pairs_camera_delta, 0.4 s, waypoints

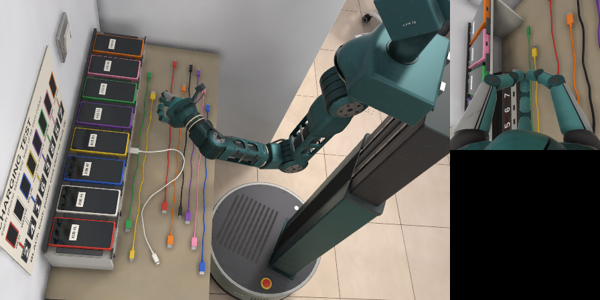R -190 -144 1343, -60 -32 74, 26 79 56, 5, tips 0 -11 152, 9 5 152, -9 5 152. Base. Camera 1228, 17 -47 -87

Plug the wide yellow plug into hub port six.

position x=-26 y=-11 z=+44 rotation rx=-1.8 ry=+7.4 rz=+19.8 grip=+1 thumb thumb_x=+0 thumb_y=+0 thumb_z=+0 index index_x=+0 index_y=+1 index_z=+0 middle middle_x=+0 middle_y=+0 middle_z=+0 | base forward=+0 left=+0 turn_left=+0.0
